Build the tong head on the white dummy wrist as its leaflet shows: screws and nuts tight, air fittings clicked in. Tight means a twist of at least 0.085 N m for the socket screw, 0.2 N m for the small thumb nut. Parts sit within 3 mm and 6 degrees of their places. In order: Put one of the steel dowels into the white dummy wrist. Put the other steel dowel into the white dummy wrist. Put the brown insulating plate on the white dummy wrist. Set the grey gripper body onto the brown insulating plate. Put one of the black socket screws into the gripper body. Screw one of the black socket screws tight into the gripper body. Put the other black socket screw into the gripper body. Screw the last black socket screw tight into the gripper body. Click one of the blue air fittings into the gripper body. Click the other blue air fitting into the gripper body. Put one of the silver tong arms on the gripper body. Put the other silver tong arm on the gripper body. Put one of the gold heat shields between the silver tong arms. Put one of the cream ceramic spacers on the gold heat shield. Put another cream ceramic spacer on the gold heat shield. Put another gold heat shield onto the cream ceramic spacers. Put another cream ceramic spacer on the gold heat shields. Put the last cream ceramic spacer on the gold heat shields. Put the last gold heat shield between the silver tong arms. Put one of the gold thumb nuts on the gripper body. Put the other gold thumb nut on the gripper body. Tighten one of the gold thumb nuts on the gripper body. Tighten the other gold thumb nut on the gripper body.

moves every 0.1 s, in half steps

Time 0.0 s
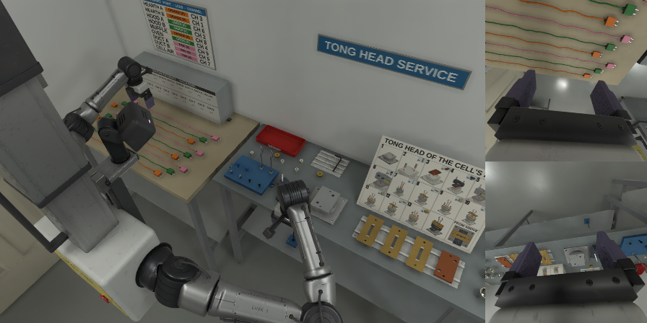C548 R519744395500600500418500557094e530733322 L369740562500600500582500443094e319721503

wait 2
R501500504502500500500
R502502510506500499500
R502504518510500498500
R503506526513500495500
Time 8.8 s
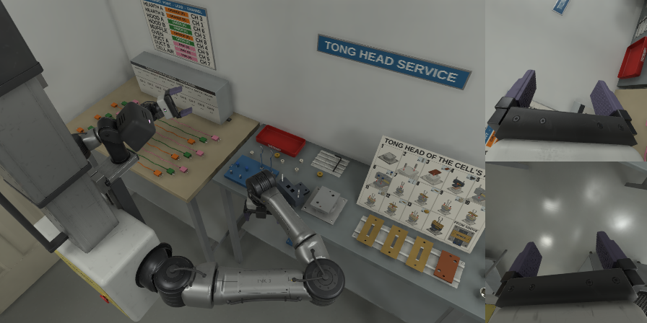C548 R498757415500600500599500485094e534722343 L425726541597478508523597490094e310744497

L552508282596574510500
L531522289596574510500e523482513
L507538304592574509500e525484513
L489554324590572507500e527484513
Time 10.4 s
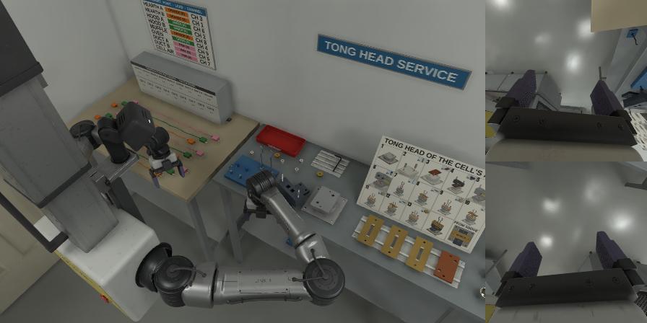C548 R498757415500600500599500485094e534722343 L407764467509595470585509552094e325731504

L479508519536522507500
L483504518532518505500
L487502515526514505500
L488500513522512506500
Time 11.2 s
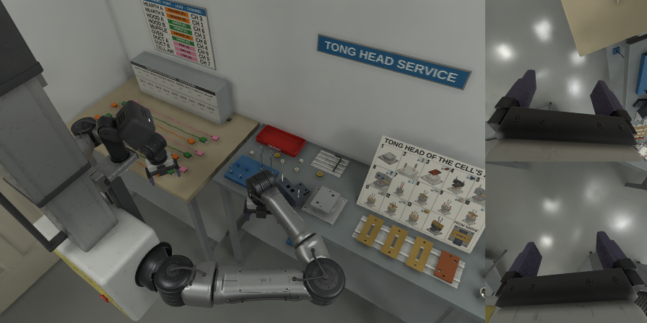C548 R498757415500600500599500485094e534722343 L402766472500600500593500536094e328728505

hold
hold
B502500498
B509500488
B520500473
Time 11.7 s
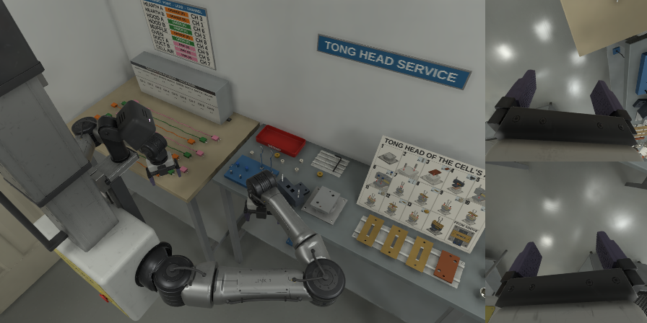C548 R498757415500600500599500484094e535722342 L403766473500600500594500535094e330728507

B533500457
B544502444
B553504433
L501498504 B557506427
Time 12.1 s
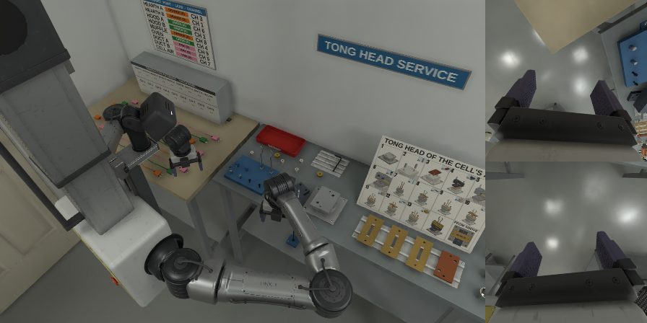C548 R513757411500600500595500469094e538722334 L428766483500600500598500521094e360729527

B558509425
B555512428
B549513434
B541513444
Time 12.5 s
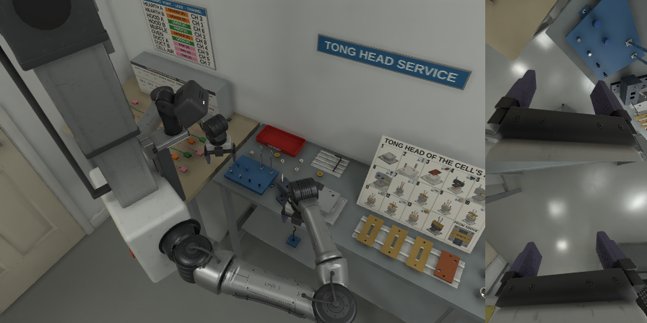C548 R530757406500600500587500450094e538722325 L461765494500600500600500501094e403728551

B530512457
B519508473
hold
hold
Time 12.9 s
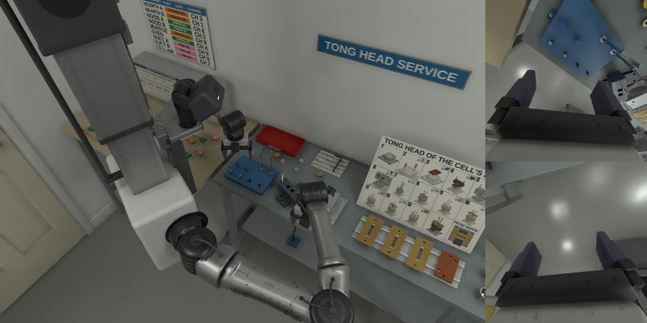C548 R535757404500600500582500443094e536722322 L474765497500600500600500492094e421728559

hold
hold
hold
hold
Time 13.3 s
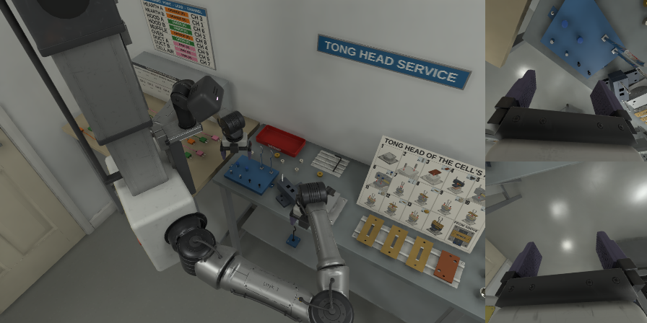C548 R535757403500600500582500443094e536722322 L474765497500600500600500492094e421728558

hold
L500504500500500500460
L500518500500500500460
L500540500500500500460
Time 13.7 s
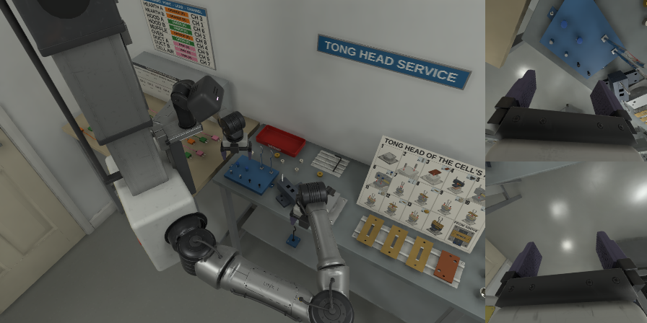C548 R535757403500600500582500443094e536722322 L474766497500600500600500492094e421729558

L500564500
L500582500
L500586498500500500460
L500580498500502500460
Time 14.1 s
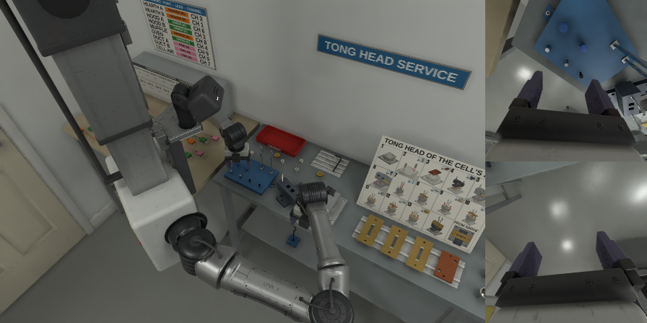C548 R535757403500600500582500443094e536722322 L474782497499600500600500492069e419738557

L500562500502502500460
L500542500502500500468
L500520500
L500508500
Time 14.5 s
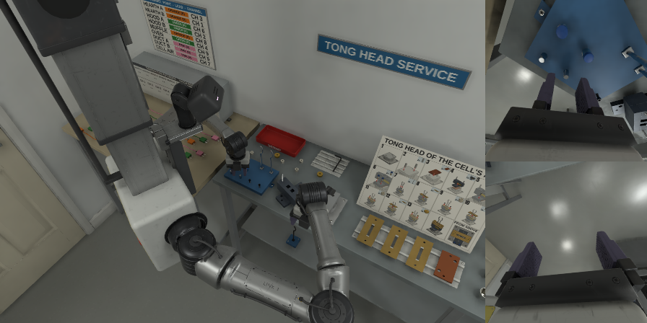C548 R535757403500600500582500443094e536722322 L474792496500600500600500492033e419743556

hold
hold
L500508502
L500520502
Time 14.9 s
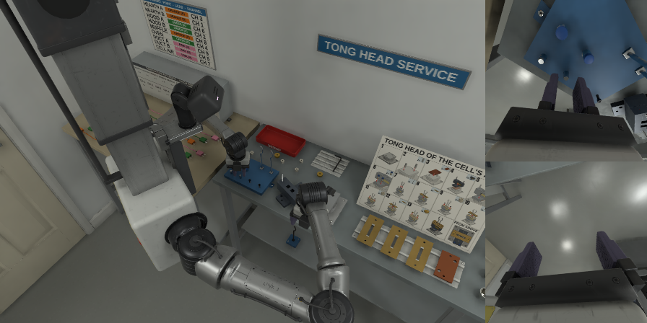C548 R535757403500600500582500443094e536722322 L474793497500600500600500492028e418743556

L500534502
L500540500
L500530498
hold
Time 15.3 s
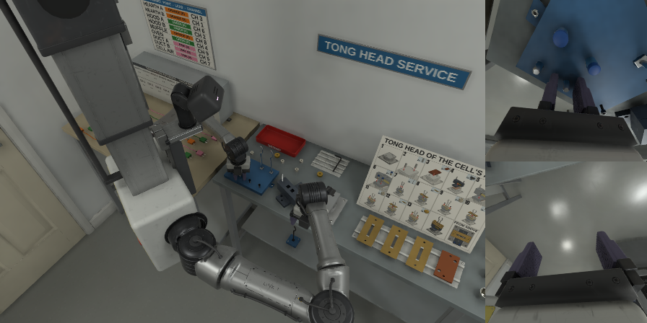C548 R535757403500600500582500443094e536722322 L474799497500600500600501492028e418746556

L500502500500500498500
L500498502500500498472
hold
hold
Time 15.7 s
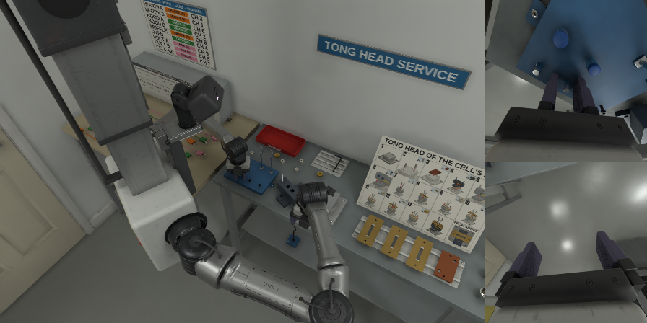C548 R535757403500600500582500443094e536722322 L474799497500600500600500492028e417746556

hold
hold
hold
hold
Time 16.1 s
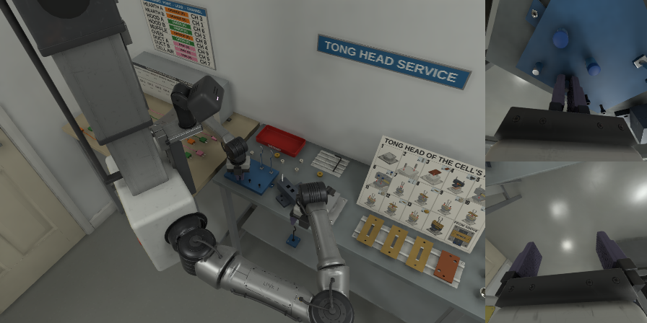C548 R535757403500600500582500443094e536722322 L474799497500600500600500492009e417746556

hold
L500498500
L500482500
L500462500e505476505
L502454500
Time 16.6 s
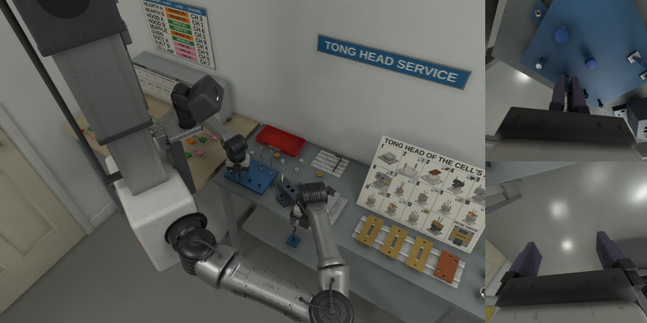C548 R535757403500600500582500443094e536722322 L474794497501600500600499492009e418744556

L504460499
L503478497
hold
hold
hold
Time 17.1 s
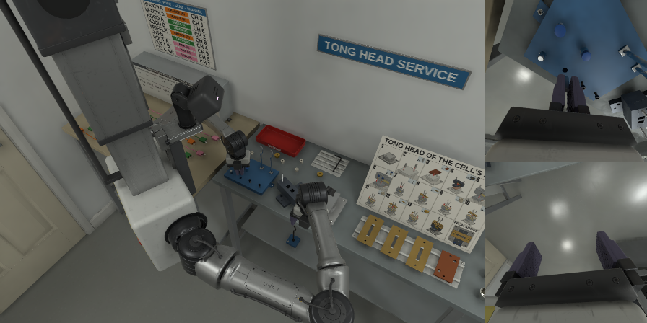C548 R535757403500600500582500443094e536722322 L474790496500600500600500492009e419741557

L511480494
L526460486
L550440475
L566434465
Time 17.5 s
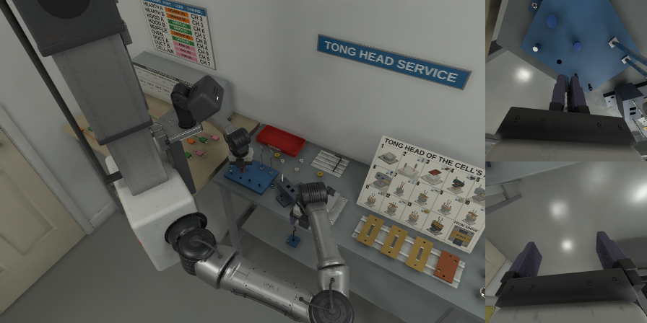C548 R535757403500600500582500443094e536722322 L478785495500600500600500492009e425739555

L579436457
L586444451
L592454450
L595460449
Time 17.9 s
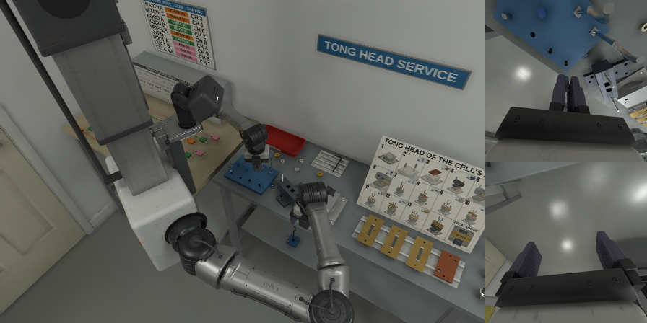C548 R535757403500600500582500443094e536722322 L496772484500600500600500492009e445734547

L597472447
L597482447
L599492446
L599502446
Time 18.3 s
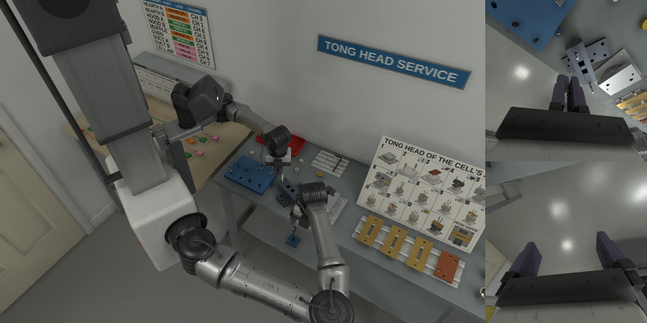C548 R535757403500600500582500443094e536722322 L517767473500600500600500492009e462731533

L599516446
L597526447
L593536449
L590546452
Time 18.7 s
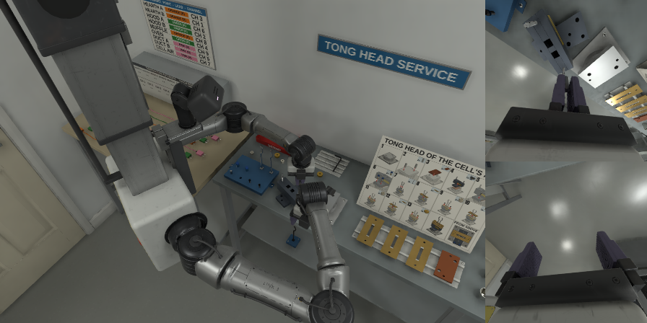C548 R535757403500600500582500443094e536722322 L536772462499600500600501492009e475731516

L581558458
L566564465
L544558476
L524546489
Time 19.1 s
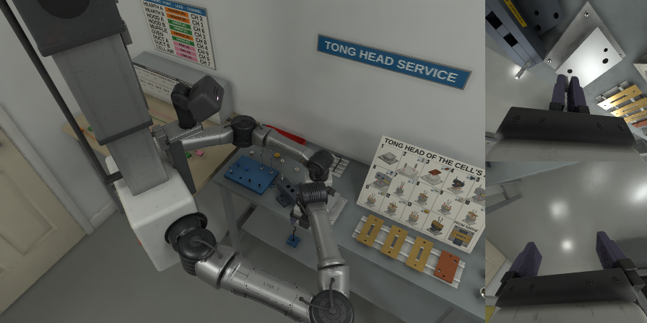C548 R535757403500600500582500443094e536722322 L550783455499600500600501492009e482735500

L510528498
hold
hold
hold
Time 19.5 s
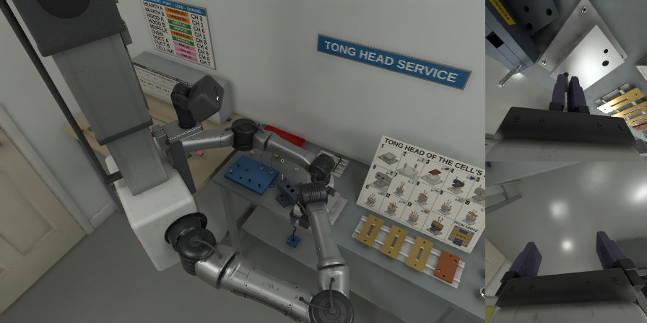C548 R535757403500600500582500443094e536722322 L551787454500600500600500492009e483737498

L500512500
L500522500
L500528498
L500524498
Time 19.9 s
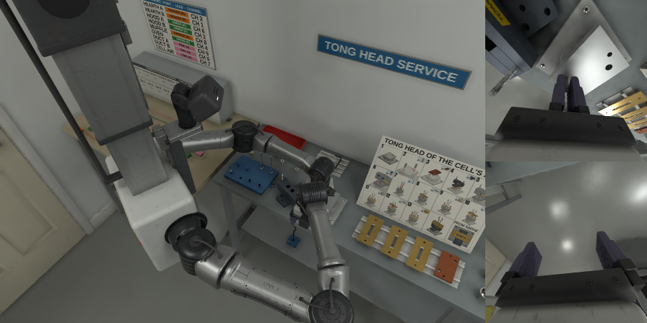C548 R535757403500600500582500443094e536722322 L551791454500600500600500492009e482739498

L500520500
L500514500
L500508500
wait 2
L500504500500500500514
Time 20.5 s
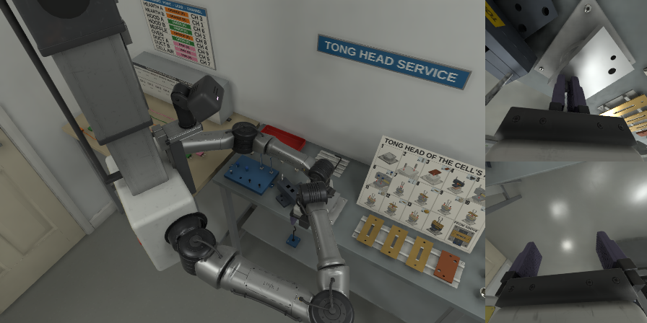C548 R535757404500600500582500443094e536722322 L551793454500600500600500492009e482740497

L500504500500500500511
hold
hold
hold
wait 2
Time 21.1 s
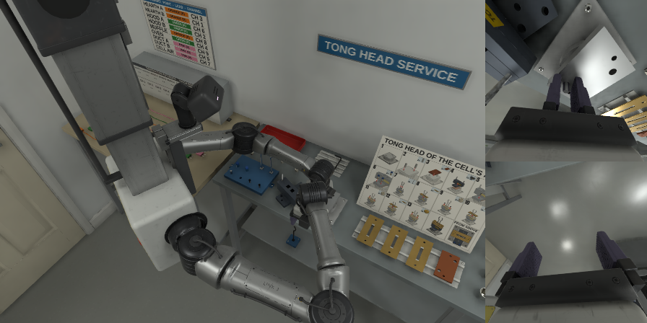C548 R535757403500600500582500443094e536722322 L551793454500600500600500492020e482741497

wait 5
L500488500
L500468500
L494448509
L481438525500498500500
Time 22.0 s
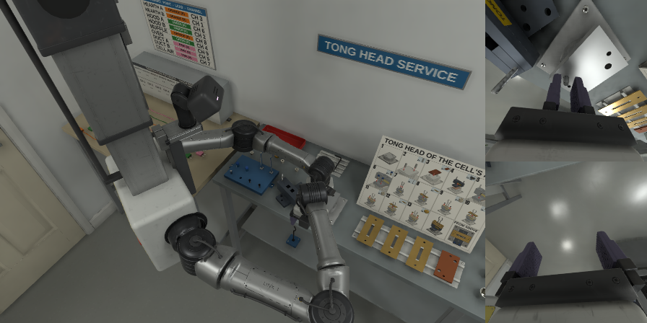C548 R535757403500600500582500443094e536722322 L551789454500600500600500492020e482738499

R493494506500502500460 L463436545500498500508
R482484512500504500460 L449434560498496500500
R463480528500508500460 L440436572498494502500
R443488547500512500500 L437442577500494502500
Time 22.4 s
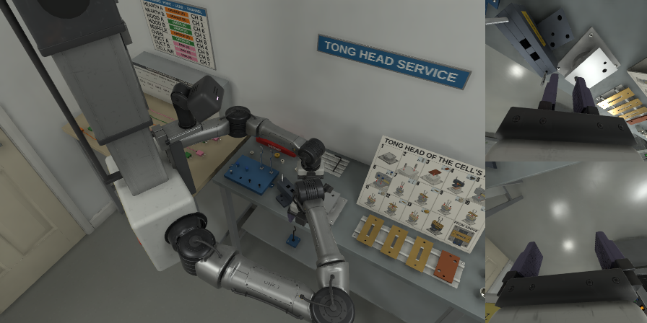C548 R531754406500600500580500441086e537721325 L542774466501600500600499494028e476732515

R426502563500518500460 L435446579500494502500
R419510572500522500460 L433450580500494502500
R418516577500524500460 L432454582500494502500
R421520578500526500500e527504617 L432456584500494500500
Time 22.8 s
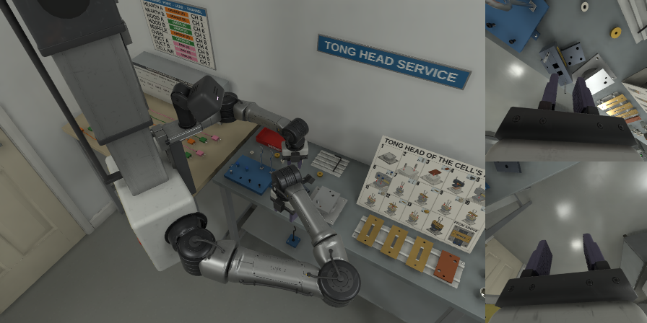C548 R515755420500600500571500430050e544721344 L528764482500600500600500498028e464727532

R425524581500528502500e519502619 L430458584498492500500
R428524583500528502500e510508625 L430460583498492502500
R430526584500528500500e504514624 L430462584500492502500
R432530584500526500500 L430468584500492502500
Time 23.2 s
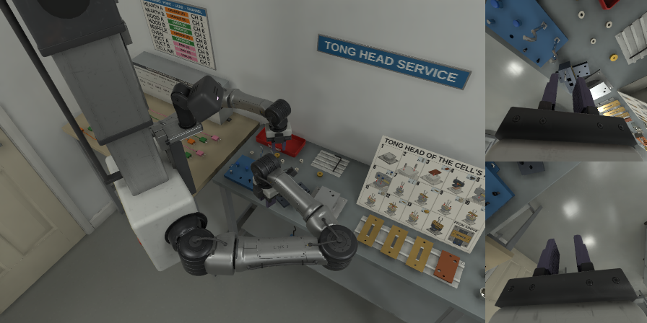C548 R502760435500600500558500418028e546723370 L516756497500600500600500503028e448723546

R434528586500522500500 L428468585500492500500
R437530587500518500500 L428470585500492502500
R439530589500514500500 L429472587500492502500
R442532590 L431476586500494500500
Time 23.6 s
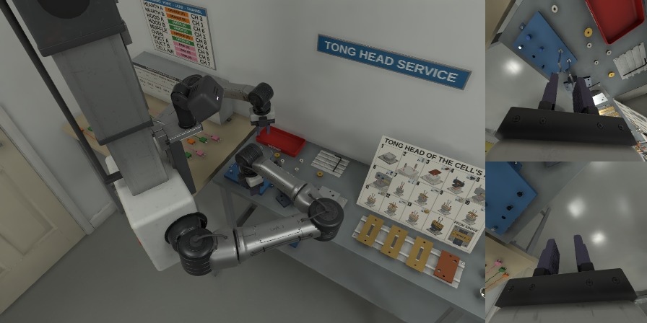C548 R487767455500600499544499410028e542727395 L499749517500600500600500510028e430721556

R444534592 L429480587500494500500
R446536591 L427482587500494500500
R450536592502500500500 L427486587500494502500
R453538594 L427490587500494502500
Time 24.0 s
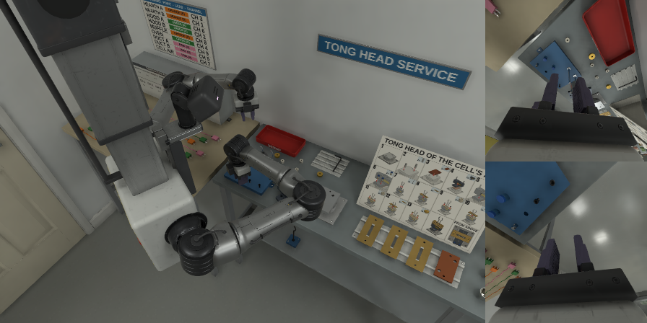C548 R477773471500600499543499410028e532732415 L486745532501600500599500513028e410720561

R455540596 L430498584500494500500
R459542595 L434508582500494500500
R464546591 L444518565
R471548584 L464526542
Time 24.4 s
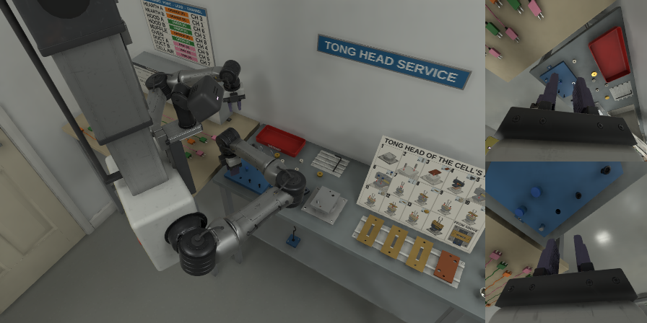C548 R467783493500600499543499410028e519736431 L471746551500600499598500517028e393721562

R480548568 L482524522
R489542543
R497530523
R502516508
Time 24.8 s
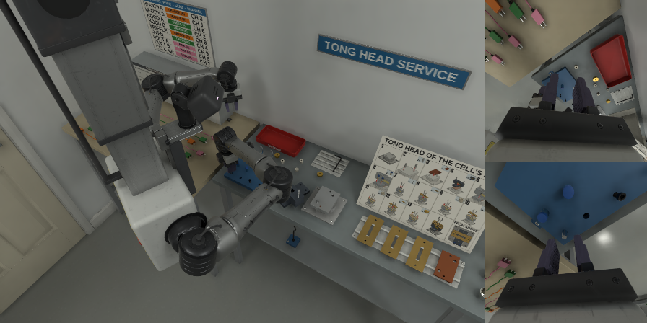C548 R463791503500600499543499410028e511740437 L468749554500600500598500517028e389721562

R502504502
hold
hold
R500508500
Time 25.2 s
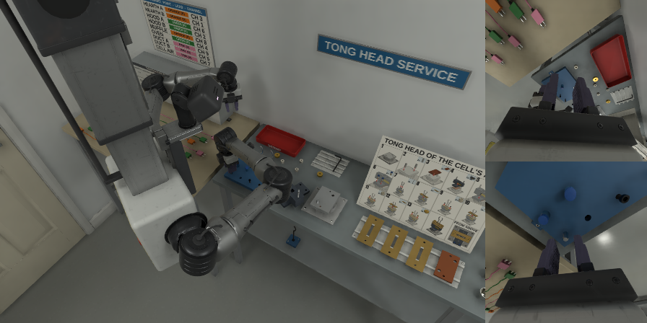C548 R463792504500600500543500410028e511740437 L468749554500600500598500517028e389721562

R500520502
R500534500500500502500
R500540500
R500530500
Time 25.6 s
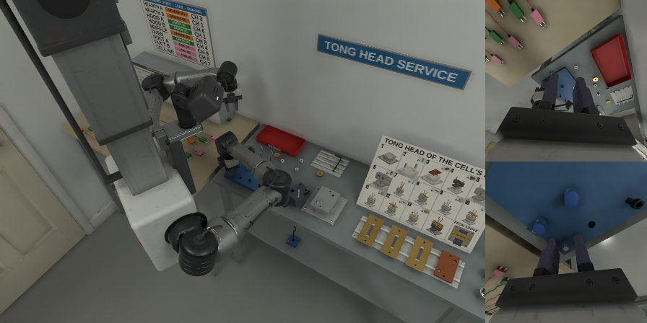C548 R464799504500600500543500410028e510743437 L469749554500600500598500517028e389721562

hold
hold
R500500500500500500472
hold
hold
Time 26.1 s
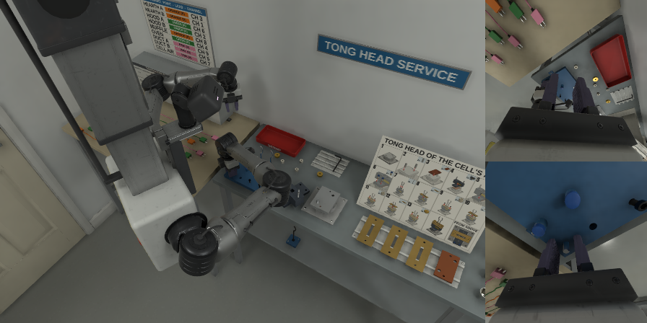C548 R463799504500600500543500410022e510744437 L469749554500600500598500517028e389721562

hold
hold
hold
R500496500
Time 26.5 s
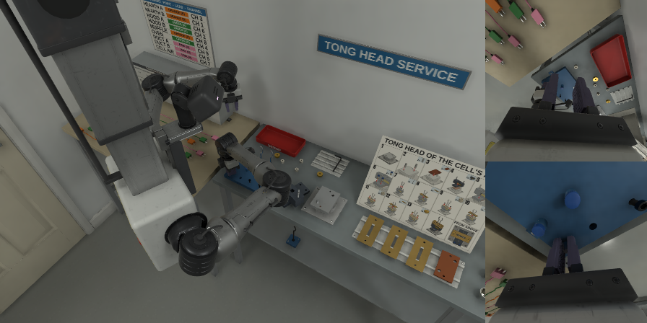C548 R463799504500600500543500410008e510744437 L469749554500600500598500517028e389721562

R500480500
R500464500
R503458497
R505462495
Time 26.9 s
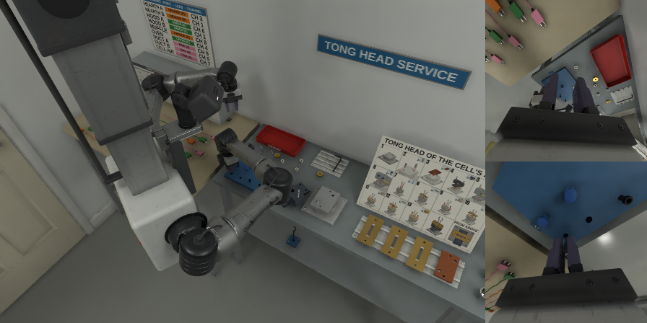C548 R464793504500600500543500410008e511741437 L469749554500600500598500517028e389721562

R503476497
R502490500
hold
hold
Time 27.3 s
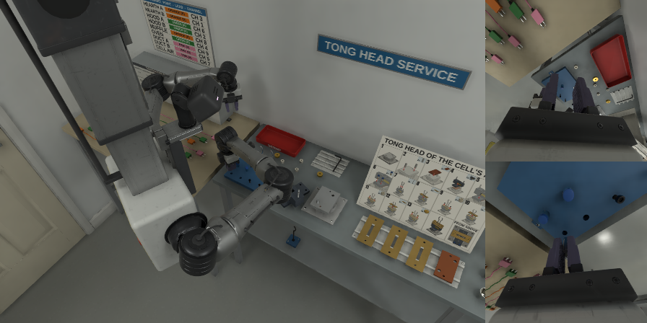C548 R464790503500600500543500410008e512740437 L468749554500600500598500517028e389721562

R512486487
R528472476
R550460459
R569458448
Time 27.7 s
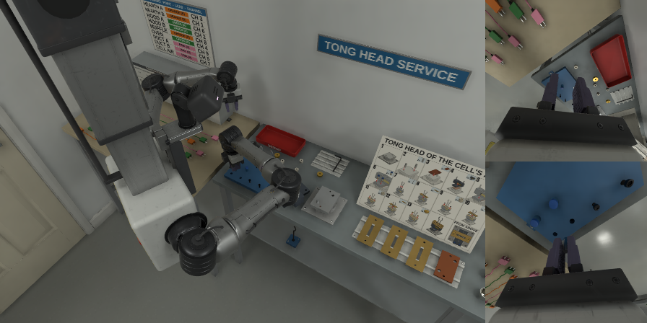C548 R471784497500600500543501410008e517737432 L468749554500600500598500517028e389721562

R580460442
R586466441
R588472442
R593476445
